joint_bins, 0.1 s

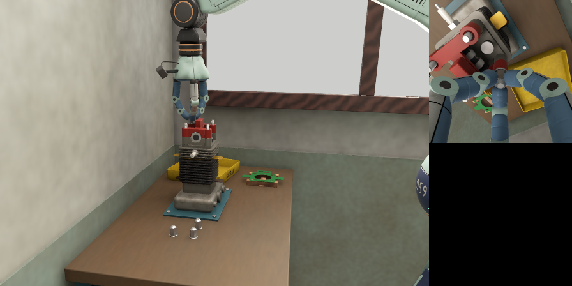R joints 18 49 60 1 66 57, 605 -203 232, -1 -1 -100, 25 -97 0, 8, tips 0 -12 146, 10 7 146, -10 5 146. Torso joints 299. Base. Camera 520 792 411, 2 -97 -25, -100 -3 1

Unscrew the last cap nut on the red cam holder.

128 128 127 129 129 83 0 128 128 128 128 128 128 128 128 128 128 128 128 128
